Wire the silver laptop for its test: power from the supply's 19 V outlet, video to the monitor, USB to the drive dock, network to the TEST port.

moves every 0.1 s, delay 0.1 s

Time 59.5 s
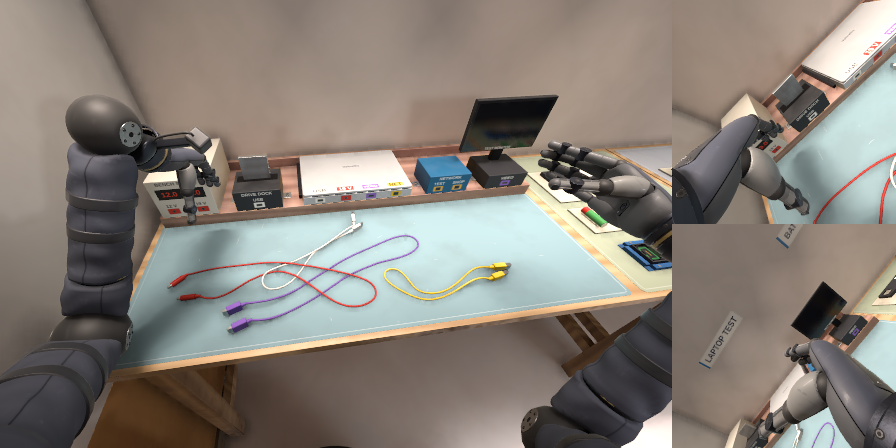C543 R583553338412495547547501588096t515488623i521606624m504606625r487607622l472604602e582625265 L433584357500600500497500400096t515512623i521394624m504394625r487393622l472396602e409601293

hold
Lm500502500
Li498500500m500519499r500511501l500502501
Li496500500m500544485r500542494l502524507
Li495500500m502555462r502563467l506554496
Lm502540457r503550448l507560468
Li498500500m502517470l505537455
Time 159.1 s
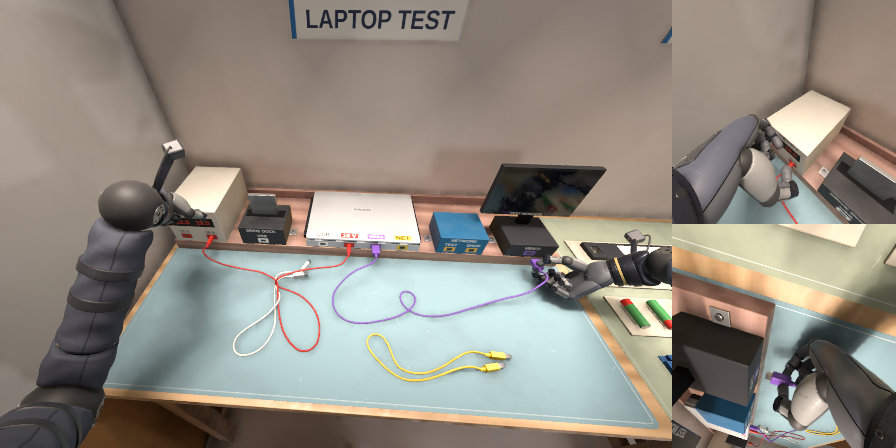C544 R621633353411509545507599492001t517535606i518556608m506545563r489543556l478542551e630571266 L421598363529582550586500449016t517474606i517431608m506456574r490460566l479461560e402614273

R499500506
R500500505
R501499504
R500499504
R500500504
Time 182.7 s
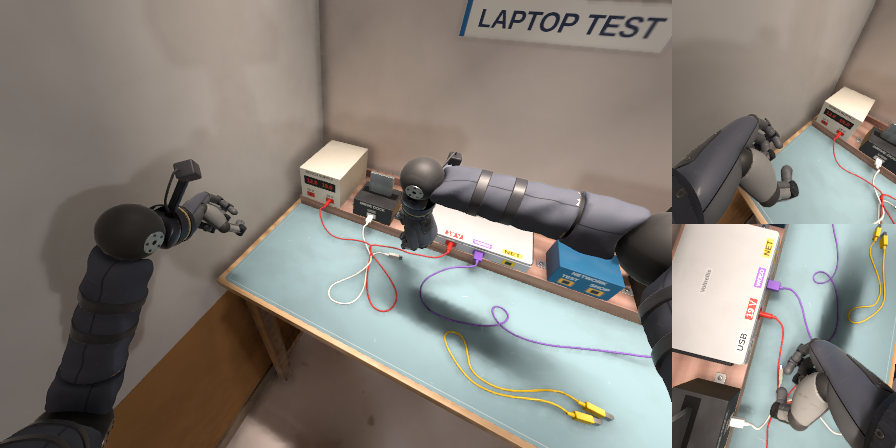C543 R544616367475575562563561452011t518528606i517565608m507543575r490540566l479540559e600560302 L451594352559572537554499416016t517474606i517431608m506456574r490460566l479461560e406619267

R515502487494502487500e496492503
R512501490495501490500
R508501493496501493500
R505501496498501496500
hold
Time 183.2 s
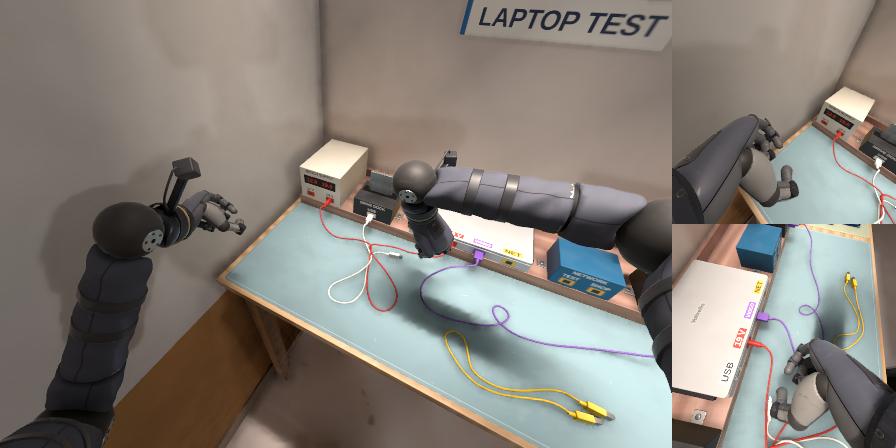C544 R552616360494584554573541445011t518528606i517565608m507543575r490540566l479540559e598556304 L451593352559572537554499416016t517474606i517431608m506456574r490460566l479461560e406619268

hold
hold
B500500497
B502500490
B504500480
R501500500 B505500468
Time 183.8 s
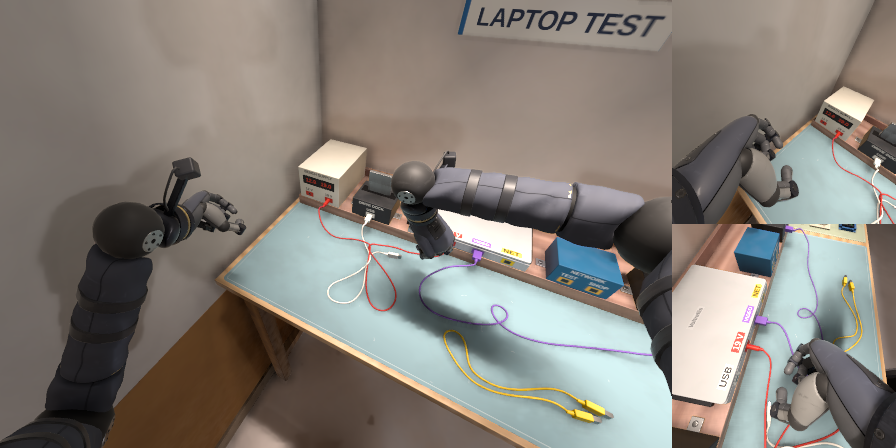C543 R552616360495584553573539444011t518528606i517565608m507543575r490540566l479540559e598556304 L451593352559572537554499416016t517474606i517431608m506456574r490460566l479461560e406619268

R502501500 L502500501 B507500457
B509500448
R502500500 L502500500 B510499441
R501500500 B511499433
L501500500 B512499428
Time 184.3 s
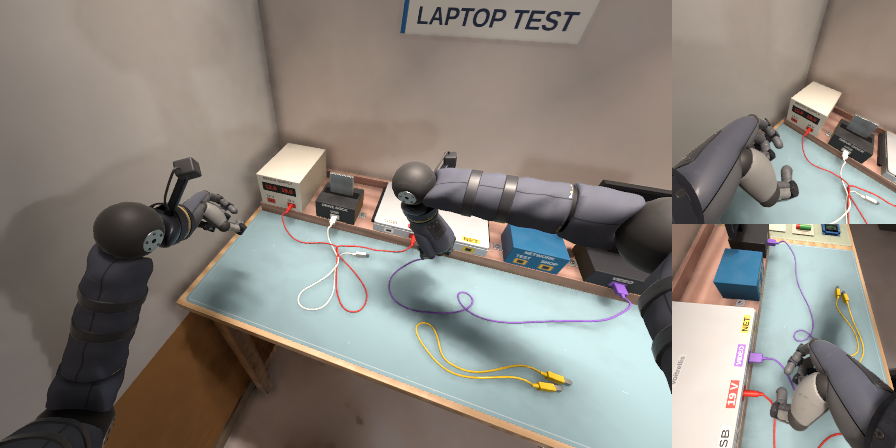C543 R553617359495584553573539444011t518528606i517565608m507543575r490540566l479540559e598556304 L451594352559572537554499416016t517474606i517431608m506456574r490460566l479461560e406619268

B513499424
R501500500 L501499500 B514499420
B515499418
L501500500 B514499418
B514499419
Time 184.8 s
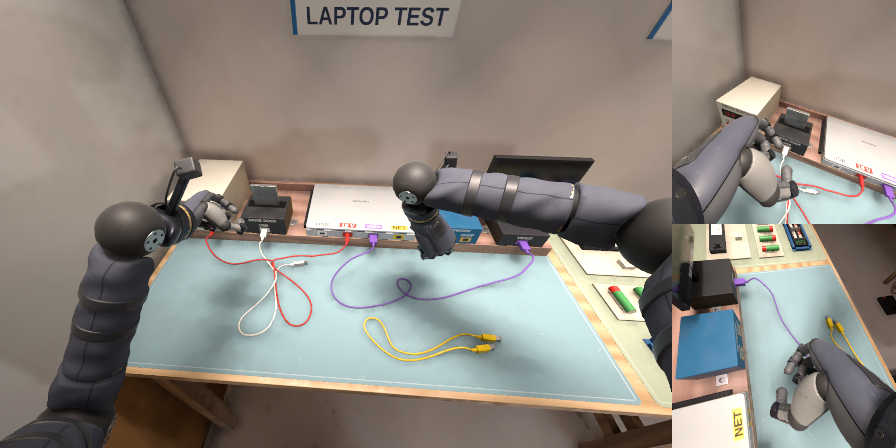C544 R553617359495584553573539444011t518528606i517565608m507543575r490540566l479540559e598556303 L452593352559572537554499416016t517474606i517431608m506456574r490460566l479461560e407619268

B513499422
B512499427
B511499434
B511499441
B509499449
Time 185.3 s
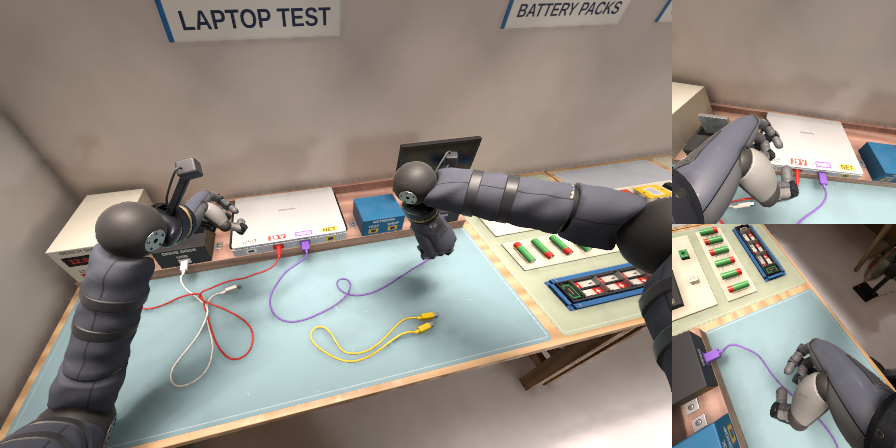C544 R553617359495584553573540444011t518528606i517565608m507543575r490540566l479540559e598556303 L452594352559572537554499416016t517474606i517431608m506456574r490460566l479461560e406619268

L498500500 B507499458
R499499499 B505500469
R498499499 B504500479
B502500490
R498500501 L498500499
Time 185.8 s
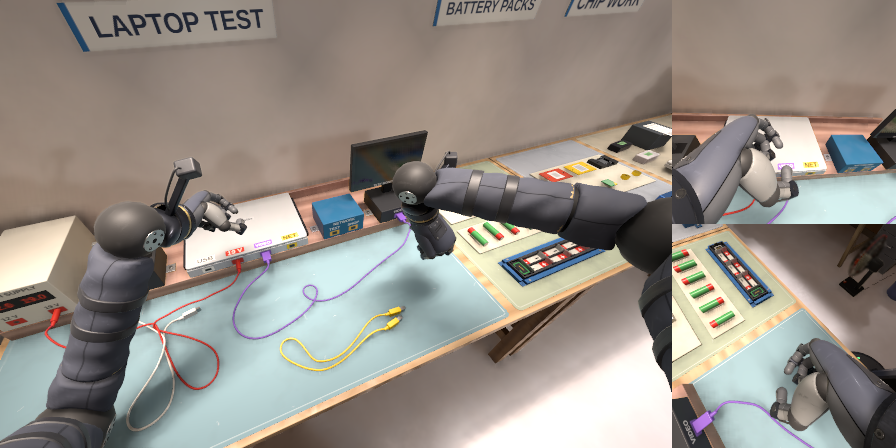C543 R552617359495584553573540444011t518528606i517565608m507543575r490540566l479540559e598556304 L451594352559572537554499416016t517474606i517431608m506456574r490460566l479461560e406619268

hold
hold
hold
hold
L497503497t500498500i500501500
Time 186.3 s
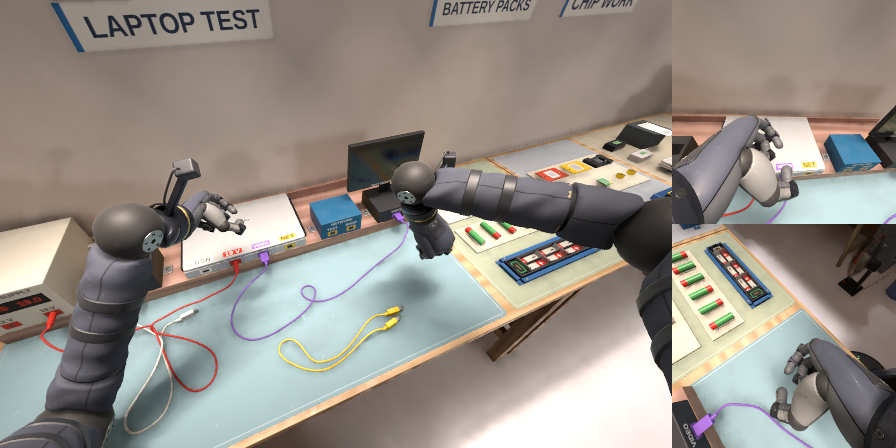C543 R552617360495584553573539444011t518528606i517565608m507543575r490540566l479540559e598556304 L451594352559572537554499416016t517474606i517431608m506456574r490460566l479461560e406619268

L492506493499500501500i500502500m500500499r500500499l500500499
L487510488499500503500t500497500i500503500m500500501r499500500
L483514484498500504500t500499500m500500499r500500499
L478519479497500504500t501496499i501504498m500500498r500500498l500499498
L474522475497501505500t500501500i500501500m500499500r500500501l500500501
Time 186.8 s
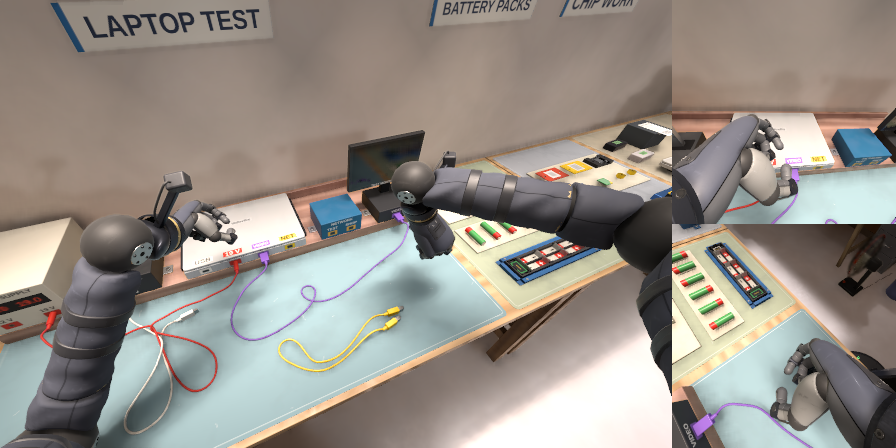C544 R552617360495584553573539444011t518528606i517565608m507543575r490540566l479540559e597556304 L446598347556575535554499416012t517472606i517434608m506457574r490460565l479461559e402620261

L470524472497501506500t500498499i500503499m500500499r500499500l501500500
L468526471497500506500t500501501i500500501m500500502r500500501l500500501
L469526470497500505500t500497499i500503499m500500499r500500499l500500499
L469526471497500505500t500501501i500499501m500500501r500500501l500500501
L470527472497501506500m500500501r500500501
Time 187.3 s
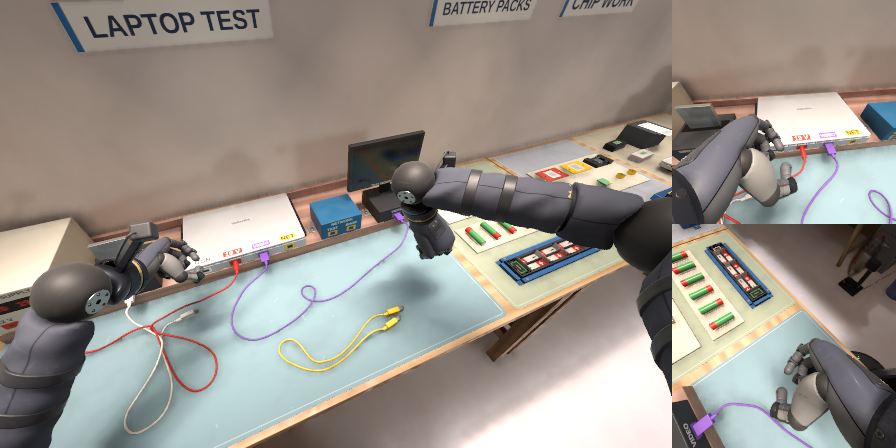C543 R552617360495584553573539444011t518528606i517565608m507543575r490540566l479540559e598556304 L430611333549581531553500416009t517470606i518436607m506456573r490460565l478461559e395619236

L473529474497501505500
L479530479497500504500
L485529485497499504500
L491527492498500503500
L496524496
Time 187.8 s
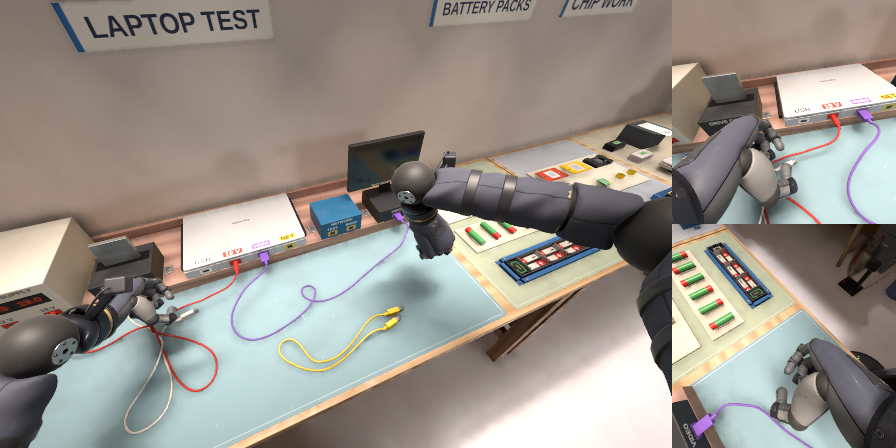C543 R552617360495584553573539444011t518528606i517565608m507543575r490540566l479540559e598556304 L417626320542587526553500415010t517471606i518435608m506457574r490460566l479461560e396617213

L500518499500500501500
L501512500
hold
hold
L500500500
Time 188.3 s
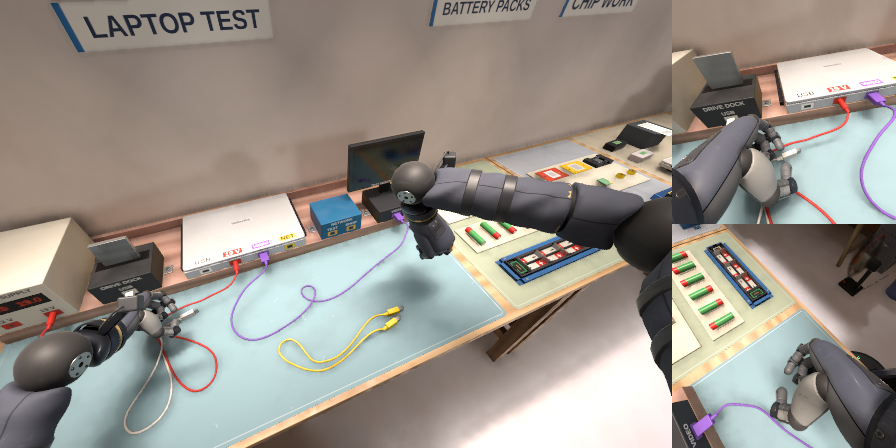C543 R552617360495584553573539444011t518528606i517565608m507543575r490540566l479540559e597556304 L416635319541588526553500415010t517471606i518435608m506457574r490460566l479461560e399617209

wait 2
L500503501499500501500
L501506502498499502500
L501511503497498504500
L500514505496498505500
L499513508497498506500
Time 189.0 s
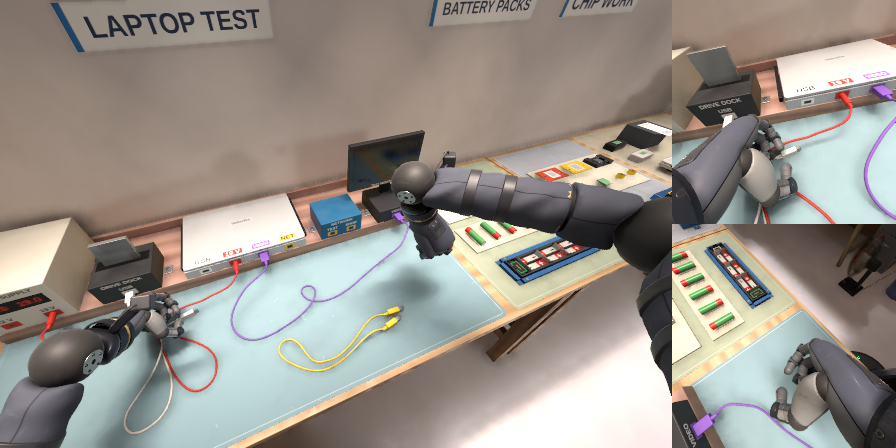C543 R552617360495584553573539444011t518528606i517565608m507543575r490540566l479540559e597556304 L416638320537590523554500416010t517471606i518435608m506457574r490460566l479461560e400619211

L497511510497498505500
L497510509498499503500
L498510506
L499509502
L500506500
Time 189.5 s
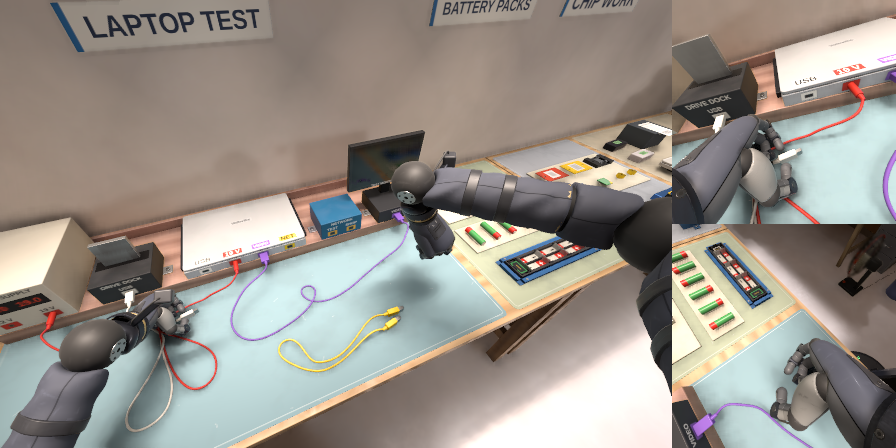C544 R552617360495584553573539444011t518528606i517565608m507543575r490540566l479540559e597556304 L415644324531593520556500417010t517471606i518435608m506457574r490460566l479461560e401621216

L500504500
L500502500
Ll501500499
hold
Lt500496500i500504500
Lt500495500i500505500
Li500505500
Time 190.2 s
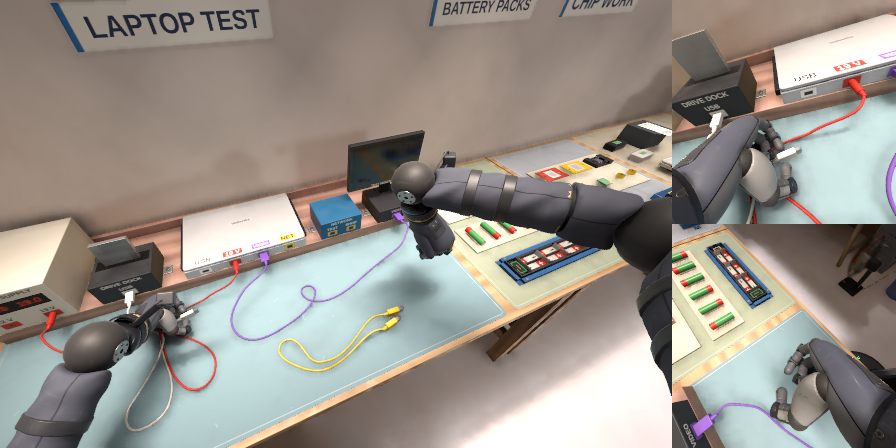C543 R552617360495584553573539444011t518528606i517565608m507543575r490540566l479540559e597556304 L415646324531593521556500417009t517470606i518436608m506457574r490460566l479461559e401621216

Li501505500
Lt500498500i501505500
Li501505500
Lt500498500i500506500
Lt500502499i500501499
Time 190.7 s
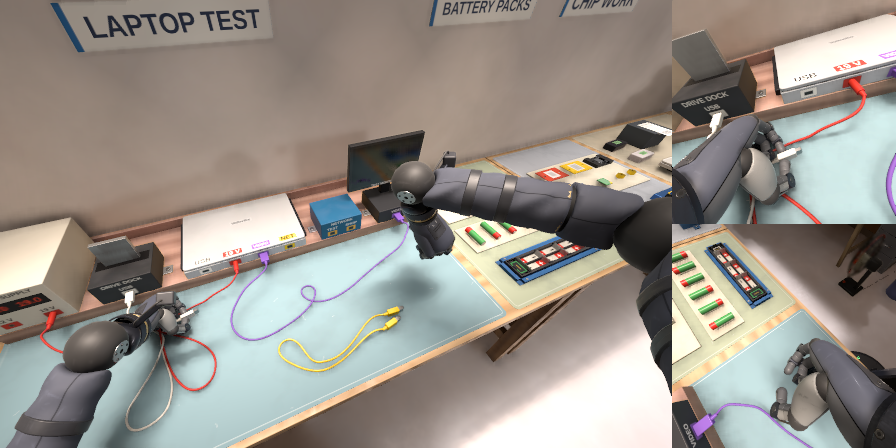C543 R552617360495584553573539444011t518528606i517565608m507543575r490540566l479540559e597556304 L415646324531593521556500417001t517465607i519443608m506457574r490460566l479461559e401621216

Lt501497498i501505497m500500499r500500499
Lt501492496i502508495m500500497r500500497l500500498
Lt501490496i502510495l500500497
L500496500m500500497r500500497
L500491500m500500497r500500497l501500497
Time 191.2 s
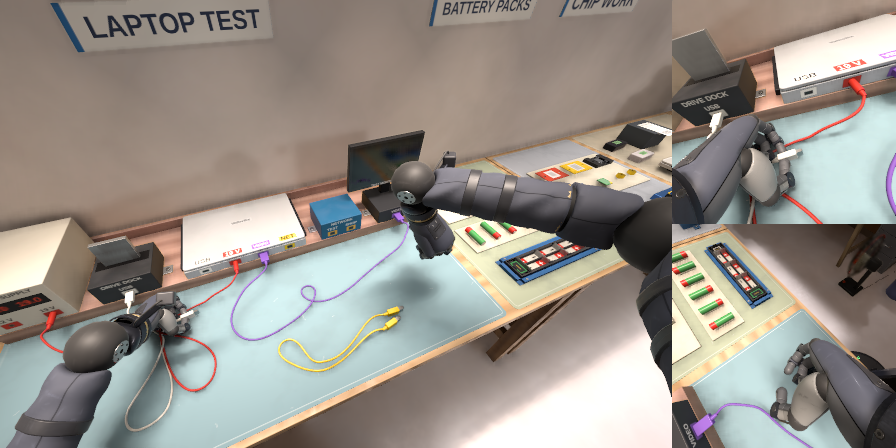C543 R552617360495584553573539444011t518528606i517565608m507543575r490540566l479540559e597556304 L415646324531593521556500417000t518465606i520445608m506456572r490460564l479461558e401621216

L500484500t501490495m500500497r500500497
L500478500i500510494m500500497r500500497l501499498
L500474500m500500497r500500497l500500498
L500473500
L500479500m500500497r500499498l500500498
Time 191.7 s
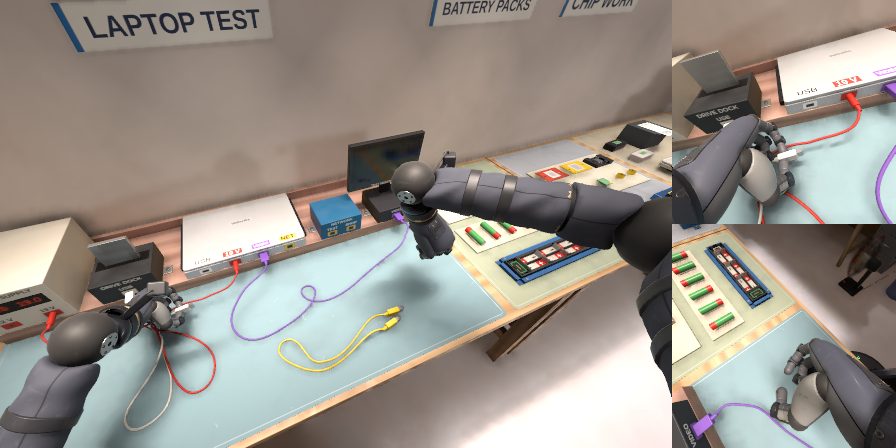C543 R552617360495584553573539444011t518528606i517565608m507543575r490540566l479540559e597556304 L415637324531593521556500417000t517464606i521445608m506456567r490460559l479460554e399620219

L500485500
L500492500
Lm500499498r499499499l500499499
hold
hold
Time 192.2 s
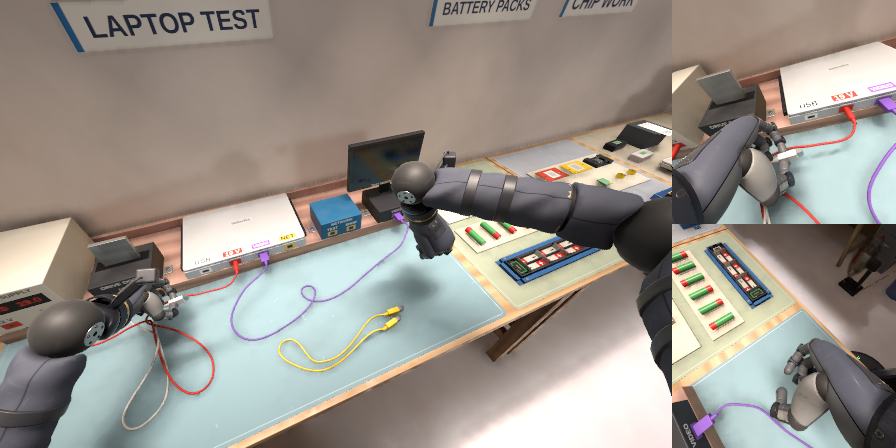C543 R552617360495584553573539444011t518528606i517565608m507543575r490540566l479540559e597556304 L415630324531593521556500417000t517464606i521445608m506456563r490459557l479460552e396619222

L500499500501500498500r500499499l500499499
L500498500503500497500
L500497500506501495500
L501496500508501492500
L501496501509502489500
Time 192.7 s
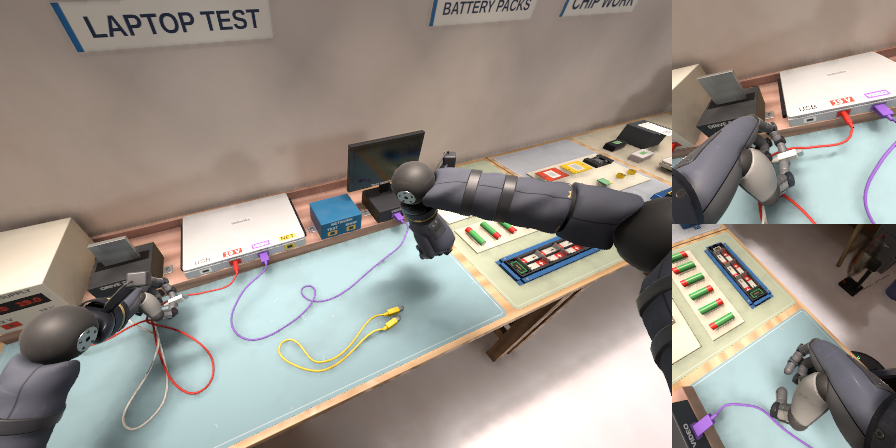C544 R552617360495584553573539444011t518528606i517565608m507543575r490540566l479540559e597556304 L415629324537589526555502417000t517464606i521445608m506455563r490458556l478459551e398620219

L501496501509503487500
L502497502509503485500
L502497502508503483500
L502497503507503482500
L502497503505503482500e499498496
